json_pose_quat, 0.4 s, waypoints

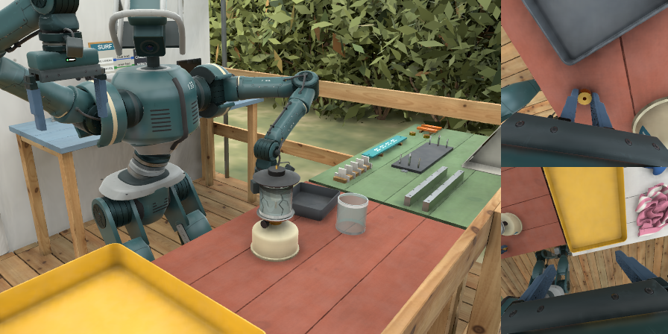R 349 -425 429, 0 0 -100, 0 -100 0, 110. L 359 134 14, 0 -1 -100, 84 -55 0, 23. Base. Camera 1115 -795 632, -62 70 -36, 75 66 0
{"right": {"position": [0.349, -0.425, 0.429], "rotation": [0.001, -1.000, 0.000, 0.000], "gripper": 0.110}, "left": {"position": [0.359, 0.134, 0.014], "rotation": [0.003, 0.880, 0.475, -0.003], "gripper": 0.023}, "base": [0.000, 0.000, 0.000]}

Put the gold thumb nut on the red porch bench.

{"left": {"position": [0.359, 0.134, 0.030], "rotation": [0.002, 0.879, 0.476, -0.003], "gripper": 0.062}}
